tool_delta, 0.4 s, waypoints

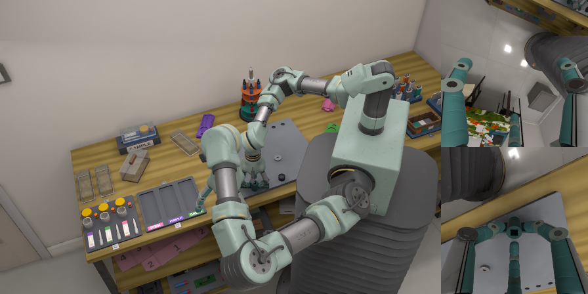R 21 1366 1085, 0 100 0, -82 0 57, 38, tips 0 -27 147, 23 13 147, -23 13 146. L -58 966 698, 0 100 0, 36 0 93, 142, tips 0 82 147, 71 -41 147, -71 -41 147. Base. Camera 1429, -6 73 68, 100 8 0

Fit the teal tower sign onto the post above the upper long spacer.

R500499514500500500501i500500500m500500500 L500500500 B500500500
